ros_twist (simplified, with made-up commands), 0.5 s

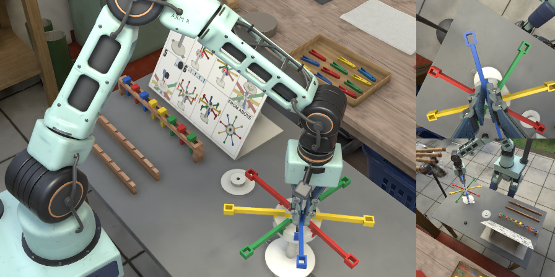R 439 -229 234, -1 0 -100, -76 66 1, 6. Base. Camera -121 -688 1152, 41 57 -71, 82 -58 0

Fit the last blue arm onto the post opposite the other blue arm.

twist: {linear: {x: 0.000, y: -0.001, z: -0.014}, angular: {x: 0.00, y: 0.00, z: 0.00}}
gripper: {position: 0.000}
cmd_vel: {linear: {x: 0.000, y: 0.000}, angular: {z: 0.000}}
